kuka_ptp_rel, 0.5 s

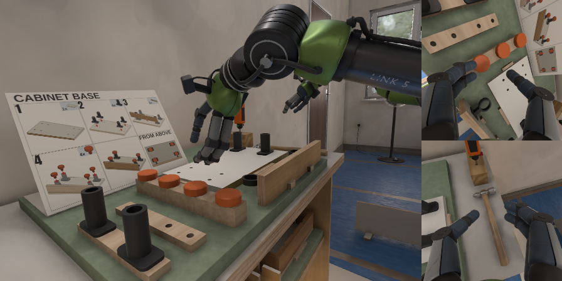R joints 29 -4 120 47 -86 66, 540 -357 1007, 68 -20 -71, -22 -97 6, 43, tips 0 -31 145, 12 30 146, -12 30 146. L joints 18 -21 130 40 -53 119, 478 277 982, 52 8 -85, 76 -50 42, 52, tips 0 35 145, 12 -34 147, -12 -34 147. Torso joints 688. Base. Camera 168 610 1077, 63 -75 -18, -77 -64 -6

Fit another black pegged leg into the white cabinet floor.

R: PTP_REL {A1 0.09, A2 -0.08, A3 0.11, A4 0.07, A5 -0.05, A6 -0.04}
R: GRIP(44.0)
L: PTP_REL {A1 13.70, A2 18.45, A3 -11.68, A4 -11.19, A5 -25.17, A6 19.70}
L: GRIP(51.8)
